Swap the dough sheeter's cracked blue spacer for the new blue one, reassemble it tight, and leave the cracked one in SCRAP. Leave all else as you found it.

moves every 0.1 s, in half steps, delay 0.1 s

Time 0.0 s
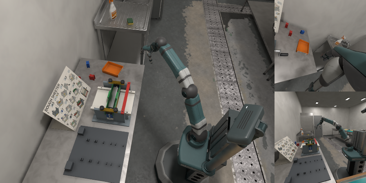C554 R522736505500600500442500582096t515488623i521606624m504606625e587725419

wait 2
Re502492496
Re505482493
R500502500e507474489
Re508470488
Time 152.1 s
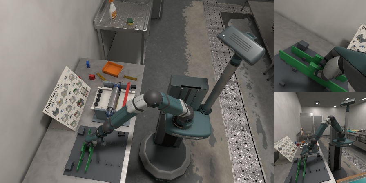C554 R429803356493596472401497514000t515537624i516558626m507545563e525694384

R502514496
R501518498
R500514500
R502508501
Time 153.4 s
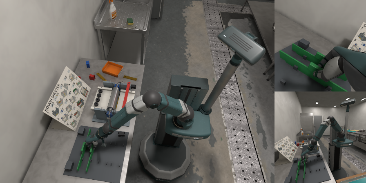C554 R430806356493596472401497514003t515535625i516560626m507545563e524696383

Rt500491500i500508500m500499507
Rt500494500m500499505
Rm499500506
Ri500499500m499500505
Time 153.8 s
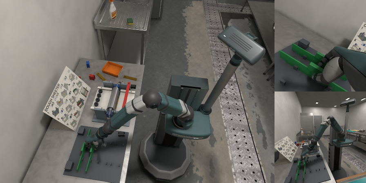C554 R430806356493596472401497514016t515525625i515569626m507544568e524696383

R500496500i500499500m499500505
R501474498
R503446499m500500502
R508418497498500499500
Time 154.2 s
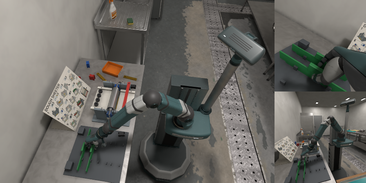C554 R430804356493596472401497514017t515525625i515569626m506543573e525695383

R514400494t500495500i500505500
R526392489496500498500t500483500i500517500
R537394486t500482500i500518500
R549404480496500498500
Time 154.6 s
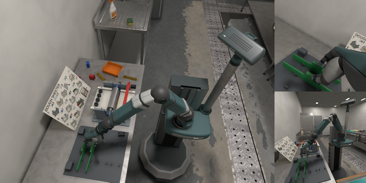C554 R432788355493595471401497514020t515523625i516571626m506543574e536686385

R555418477497498496500
R552440478497498496500
R542460481496498498500
R524482488
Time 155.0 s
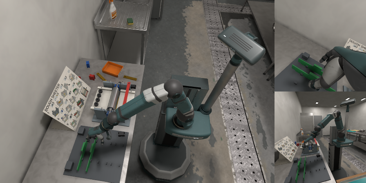C554 R443767351494595468401499514044t515507625i515587626m506543574e550677387

hold
hold
hold
hold
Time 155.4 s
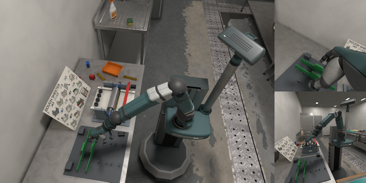C554 R446765349495594467401499513044t515506625i515587626m506543574e554676387

B495500500
B486500500
B475500500
B466500500
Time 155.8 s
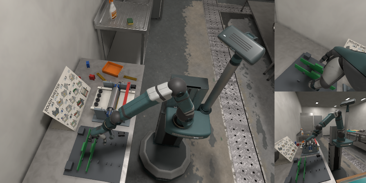C554 R447765351495595468401499513044t515506625i515587626m506543574e554676390

B457500500
B449500500
B442500500
B436500500
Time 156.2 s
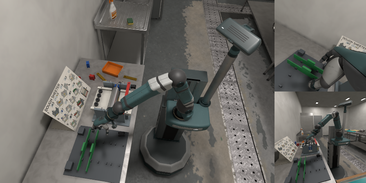C554 R449765368495594468401499513044t515506625i515587626m506543574e556676407

B432500499
B430500499
B429500500
B429500500
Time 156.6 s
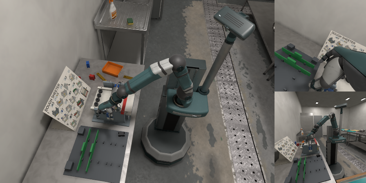C554 R453765396495594467401499513044t515506625i515587626m506543574e560676434

B431500500
B435500500
B440500500
B447500500
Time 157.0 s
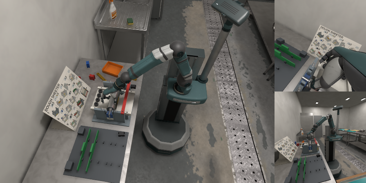C554 R457765425495594467401499513044t515506625i515587626m506543574e564676463

B454500500
B463500500
B472500499
B482500499
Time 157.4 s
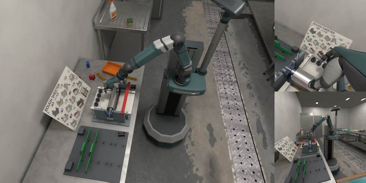C554 R459765445495594467401499513044t515506625i515587626m506543574e566676483

B492500500
hold
hold
Rt500499500i500501500 B500500500
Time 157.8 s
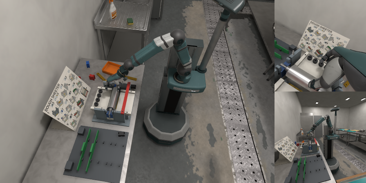C554 R460765450495594467401499513044t515506625i515587626m506543574e567676487

Rt500496500i501505500m500501509
Rt500490500i503512500m499507529
Rt500485499i505514500m498535547
Rt500486499i505513499m498555541
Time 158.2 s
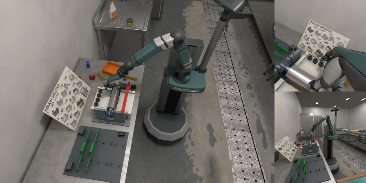C554 R460765450495594467401499513048t515504625i516590626m506543579e567676487

Rt500491498i503507498m499551522
Rt500496499m500533505
Rm500516500
hold
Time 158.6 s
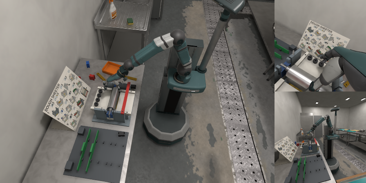C554 R460765449495594467401499513096t515488623i521602625m504599626e567676487

hold
R501514498t500512502i500492500m500489500
R500528496t500511502i500491500
R500546496t500514501m500489500
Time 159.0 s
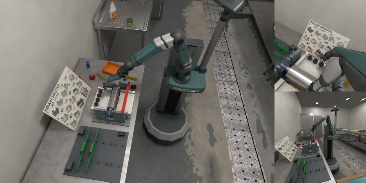C554 R460765449495594467401499513096t515488623i521601626m504606626e567676487

R499554497t500510499i500493499m500490499
R500550500t500502500i500501500m500500499
R502536501t500501500i500498500m500497500
R502520501t500503500i500498500m500499500
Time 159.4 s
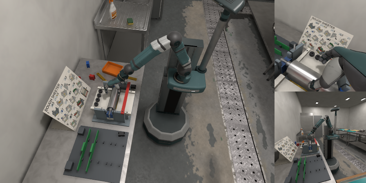C554 R460776449495594467401499513071t515504624i521590626m504591625e562679486

Rt500509500i500494500m500495500
Rt500499500i500501500m500499500
Rt500502500i500497500m500497500
R500502500t500498499i500500499m500499500
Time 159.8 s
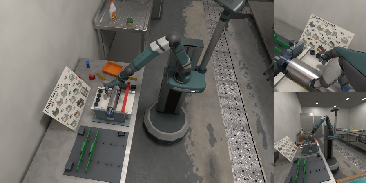C554 R460779449495594467401499513067t515507625i521588626m504589625e561679485

R500518500
R500534500t500499500i500501500
R498546499
R501546498t500506500i500494500m500495500
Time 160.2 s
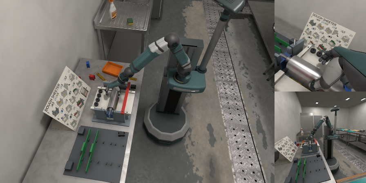C554 R460783449495594467401499513067t515506624i521588625m504588625e559680485

R501538498t500505500i500495500
R500526500i500495500m500495500
R500514500t500504500i500495500m500495500
Rt500504500i500495500m500495500
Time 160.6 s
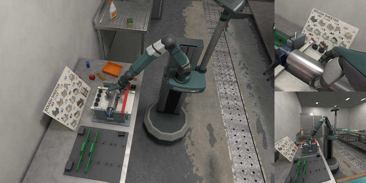C554 R460791449495594467401500513057t515511624i521582625m504583625e554683484

Rt500504500i501495500m500495500
Rt500504500i501495500m500495500
Rt500504500i500495500m500495500
Rt500499500i500501500m500495500
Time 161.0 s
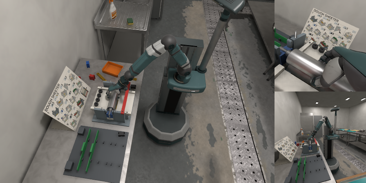C554 R460791449495594467401499513048t515515624i521577625m504577625e554683483

Rt500506499i500496499m500498499
Rt501524495i499485497m500494498
Rt503540488i499474493m500488496
Rt504544485i499471492m500485496
Rt504544484i499470491m500483495
R499490502
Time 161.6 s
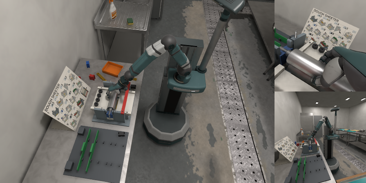C554 R460791448495594467401499513043t515518624i521575625m504575625e554683483

R500478500m501484495
R499462502t505544483
R499446502
R501432503
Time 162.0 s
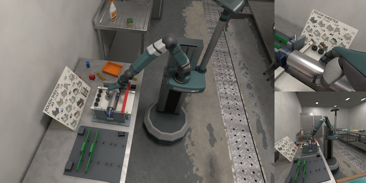C554 R460788448495594467401500513043t514517624i520575625m504575625e556682484

R502426501
R502426501
R502428501
R500436500
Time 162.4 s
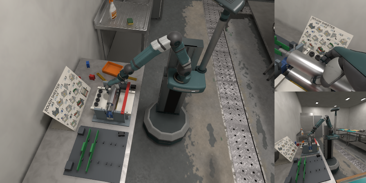C554 R460773449495594467401499513043t514518624i520575625m504575625e563678486

R502446501
R503464499
hold
hold
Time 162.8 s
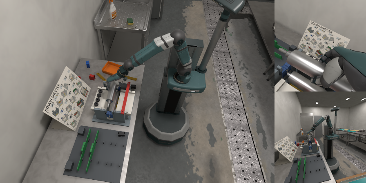C554 R460764449495594467401499513043t514518624i520575625m504575625e567676487

R500496500
hold
B503500500
B511500500
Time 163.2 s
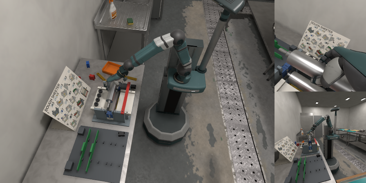C554 R460764449495594467401500513043t514518624i520575625m504575625e567676487

B521500500
B532500500
B541500500
B550500500
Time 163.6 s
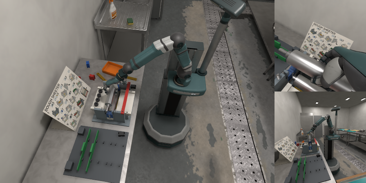C554 R459764441495594467401499513043t514518624i520575625m504575625e566676480

B556500500
B562500500
B567500500
B570500500
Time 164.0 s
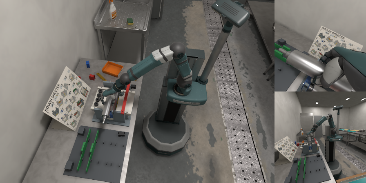C554 R456764418495594467401499513043t514518624i520575625m504575625e563676457

B570500501
B570500501
B569500500
B565500500
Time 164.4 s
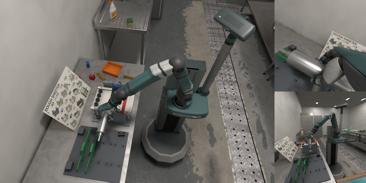C554 R451764385495594467401499513043t514518624i520575625m504575625e559676428

B559500500
B553500500
B545500500
B536500500
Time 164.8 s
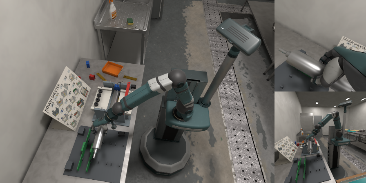C554 R448765361495594467401499513043t514518624i520575625m504575625e556676402

B526500500
B517500500
hold
hold
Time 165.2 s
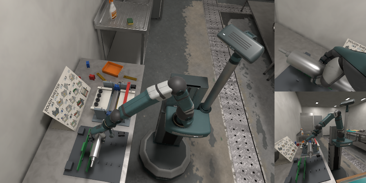C554 R446765351495594467401499513043t514518624i520575625m504575625e554676390

hold
hold
hold
R508516502499500502500
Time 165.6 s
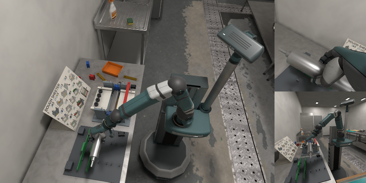C554 R447764352495594467401499513043t514518624i520575625m504575625e554676390

R515542506498500504500
R518572505498500504500
R514588503498500504500
R510598503
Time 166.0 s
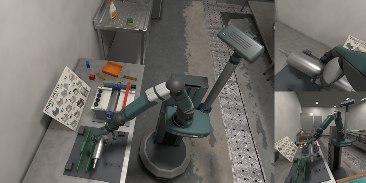C554 R449773352493594467401498513043t514518624i520575625m504575625e552677390

R507598504499500502500t507544483m500484495
R505596503
R504590502
R504572502
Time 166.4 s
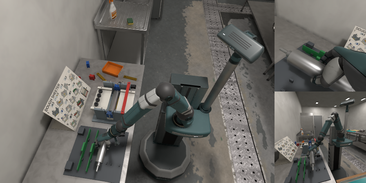C554 R450798352492594466401496513043t515517624i520575625m503575625e541683386

R502548501
R502520501
hold
hold
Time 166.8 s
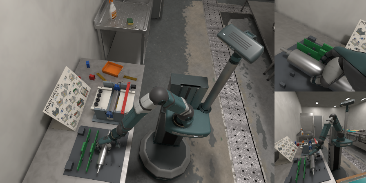C554 R450808352492594466401496513043t516517624i519575625m503574625e533689384

hold
Rt504544483i501470491
R502492501
hold
R502492501
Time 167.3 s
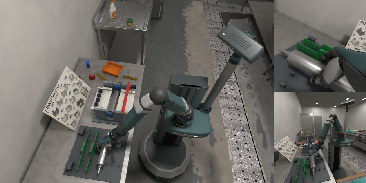C554 R450808352492594466401496513043t515517624i522575625m503575625e533689384

hold
hold
R501502503498502499500
R501512503496504498500
R499516502
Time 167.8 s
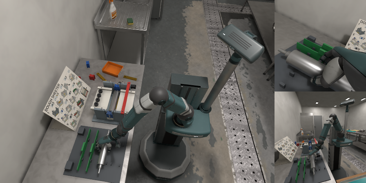C554 R450808352492594465401497514043t514517624i522575625m503575625e533689384

R499514502
R501510503
R504510502
R502512501
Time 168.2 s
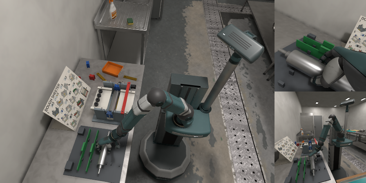C554 R450812353492593465401497515043t514517624i522575625m503575625e530691383

R502514501
R502508501
hold
hold
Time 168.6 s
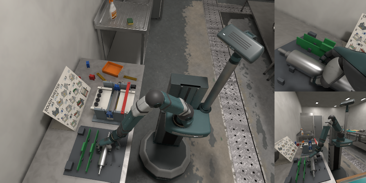C554 R450816353492593465401498515043t514517624i522575625m503575625e528694383

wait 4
R500496500
hold
Rt507545483
R502496501
hold
R502502501t503524495i499485497m500492498
Rt499500500i500499500m500499500
R500500500501500498500t499498500i500502500m500502500
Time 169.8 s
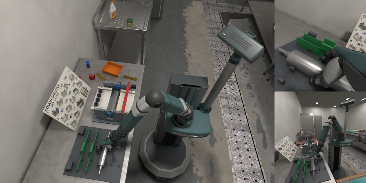C554 R450816353492593465401497515043t515517624i522575625m503575625e528694383

Rt500496500i500504500m500504500
Rt500490499i500510500m500510500
Rt501486499i500515500m500515500
Rt501491500i500509500m501509500
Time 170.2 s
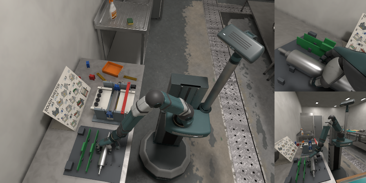C554 R450816352493593465401498515053t514512625i522580626m503579626e528694383

Rt500498500i499503500m501503500
R503488499502498501500
R503464499505494503500t500503500
R510448494510488503500t500512500i500490500m500489500
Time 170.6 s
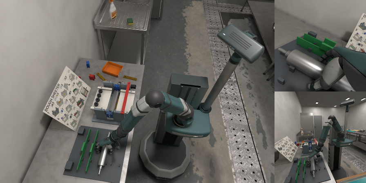C554 R450815352493594465401498515069t515504624i521588626m504588626e528693383

R527448483510482503500t500513500i500489499m500488499
R551458468512478502500t500512500m500489499
R573470455512474504500t500503500i500495500
R589478447510470503500t500502500i500497500m500498500
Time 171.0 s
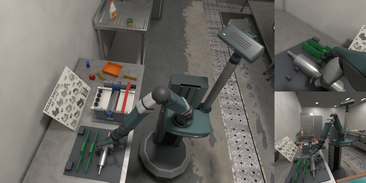C554 R456805350494596472400495502047t515516624i521578625m504577625e537686383

R595482444510468503500t501506499i500495500m500498500
R596482442510466503500t500502500i500499500m500500501
R596480442510466503500t501509499i500494500m500497500
R596480442509466505500t500498500i500501500m500501500
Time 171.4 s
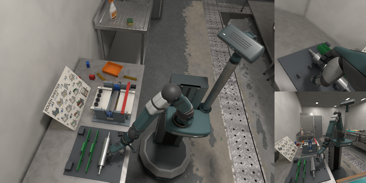C554 R475801339497598478402492480039t516520624i521574625m504574625e548680382

R597482440509464505500
R594482441509464505500
R592482442509464505500
R592482445509462505500
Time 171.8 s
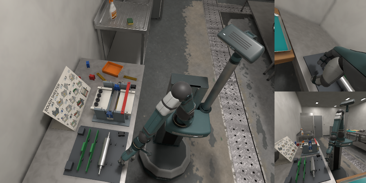C554 R494797329497599485411491455041t515519624i521574625m504575625e560676382

R592484445508462506500
R590484446506464505500
R587484446506464505500
R586484448506464505500
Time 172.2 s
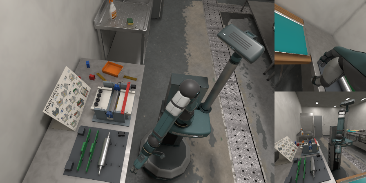C554 R512794319496599490427490433042t515519624i521575625m504575625e569673383

R586484448506464505500
R588484449505462507500
R588484449505462507500
R588484449503464506500
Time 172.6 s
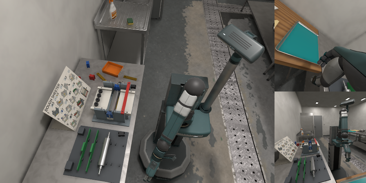C554 R529790309493600493447490415042t515519624i521575625m504575625e575672385

R588484449503464506500
R588484449503464506500
R588482449503464508500
R590482450503464508500
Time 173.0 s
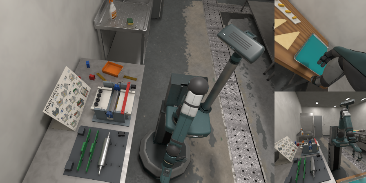C554 R546787299489599494472491404042t515519624i521575625m504575625e579671386

R590484450503464508500
R592484449503462508500
R594482450502462510500
R597482449502464510500
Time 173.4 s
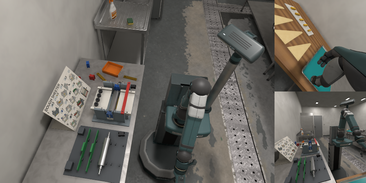C554 R560784291484599493495492400042t515519624i521575625m504575625e581672384

R597484449500464509500
R599482446500464509500
R603482446500464509500
R603482446500464509500
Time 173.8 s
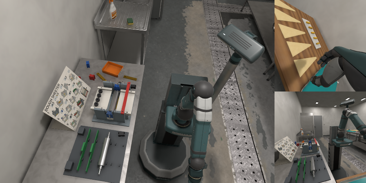C554 R581780279478597489525494403042t515519624i521575625m504575625e584672380

R602482448499466511500
R602480448499466511500
R604482449499468511500
R602482448497468510500
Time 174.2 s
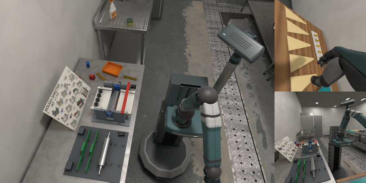C554 R601776268474595483549498413042t515519624i521575625m504575625e588675372

R601482449497470510500
R601482449497470510500
R601482449497472510500
R599482450495472509500
